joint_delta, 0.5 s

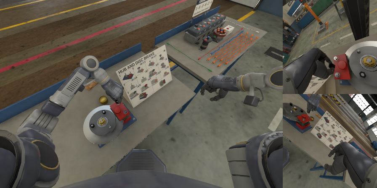R joints 97 86 -89 114 106 -60 -33, 379 -310 312, 0 0 -100, 71 71 0, 16, tips 15 25 124, 15 69 125, 6 44 74, -10 40 66, -22 39 59. L joints 45 52 -71 86 87 -100 -83, 412 137 205, 0 0 -100, 50 86 0, 5, tips 15 -33 124, 15 -62 125, 6 -45 62, -10 -43 56, -22 -42 51. Torso joints 728. Base. Head 0 57. Camera 106 -3 756, 54 0 -84, 0 -100 0

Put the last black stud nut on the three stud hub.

R486498496485498501499499t500500500i500500500m500500500r500500500l501501499 L488505503481502503495495t502482493i503517493m500501501r500500500l501500500 B392539497
